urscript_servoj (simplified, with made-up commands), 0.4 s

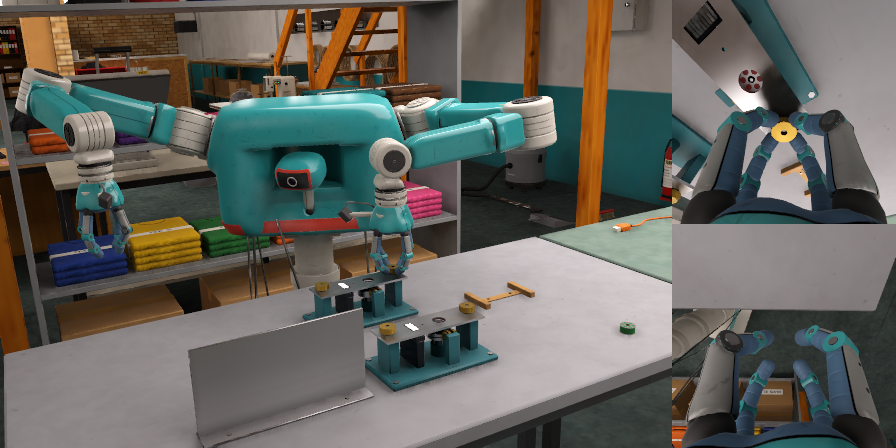R joints 106 86 -102 112 -72 77 -30, 419 -365 165, 0 1 -100, -32 -95 -1, 34, tips 0 -24 123, 24 0 123, 0 24 123, -24 0 123. L joints 85 55 -79 119 -88 82 -62, 382 165 86, -1 0 -100, -80 -60 0, 19, tips 0 16 122, 16 0 122, 0 -17 122, -17 0 122. Torso joints 431. Camera 1581 59 522, -96 0 -28, 1 100 -5
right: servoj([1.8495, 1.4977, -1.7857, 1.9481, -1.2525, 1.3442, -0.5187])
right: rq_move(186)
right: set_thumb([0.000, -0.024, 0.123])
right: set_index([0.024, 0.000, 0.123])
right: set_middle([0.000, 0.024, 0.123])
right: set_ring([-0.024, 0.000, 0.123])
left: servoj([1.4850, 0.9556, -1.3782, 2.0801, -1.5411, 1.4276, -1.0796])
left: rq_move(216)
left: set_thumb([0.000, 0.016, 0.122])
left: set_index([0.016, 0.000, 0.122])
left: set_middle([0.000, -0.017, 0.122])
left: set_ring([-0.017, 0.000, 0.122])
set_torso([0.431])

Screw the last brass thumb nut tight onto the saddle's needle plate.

right: servoj([1.8424, 1.4941, -1.7888, 1.9484, -1.2574, 1.3362, -0.5172])
right: set_index([0.025, 0.000, 0.123])
left: servoj([1.4609, 0.9505, -1.3691, 2.0793, -1.5609, 1.4348, -2.0242])
left: rq_move(247)
left: set_thumb([0.000, 0.004, 0.115])
left: set_index([-0.002, 0.002, 0.113])
left: set_middle([0.000, 0.002, 0.112])
left: set_ring([0.000, 0.002, 0.113])
set_torso([0.434])
